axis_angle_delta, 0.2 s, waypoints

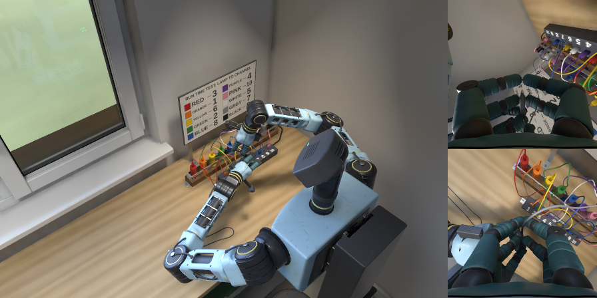R 510 -93 254, 27 16 -95, 58 -81 3, 0, tips 19 -3 132, 19 8 132, -19 7 131, -19 -9 131. L 473 -132 212, 36 -92 -14, 55 33 -76, 0, tips 19 8 109, 19 -8 108, -19 -11 109, -19 11 109. Base. Camera -267 610 1294, 55 -45 -70, -64 -77 -2

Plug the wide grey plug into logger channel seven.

right position: 0.0 0.0 0.0; gripper: 0.0; thumb: 0.0 1.2 -0.6; index: 0.0 -2.0 -1.1; middle: 0.0 -1.7 -0.8; ring: 0.0 1.8 -0.9
left position: 0.0 0.0 0.0; rotation: 0.94 0.32 -0.08 0.1; gripper: 1.9; thumb: 0.0 0.9 0.1; index: 0.0 -1.0 0.1; middle: 0.0 -0.8 0.0; ring: 0.0 0.6 0.0
base: 0.0 0.0 0.0
